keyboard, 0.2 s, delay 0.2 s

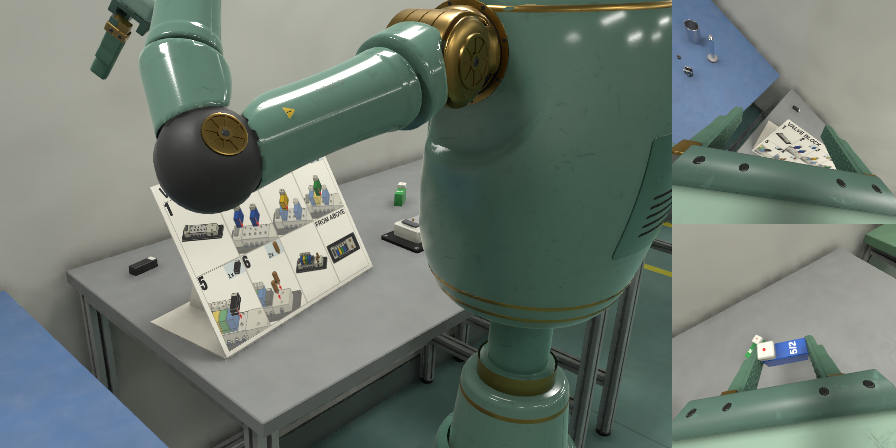R 268 482 1622, -29 65 70, 92 -1 39, 57. L -256 114 855, -55 70 46, 31 -34 89, 110. Base. Camera 624, 0 38 92, 100 0 0

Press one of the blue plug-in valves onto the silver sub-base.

R> a5 s21 e8 x10
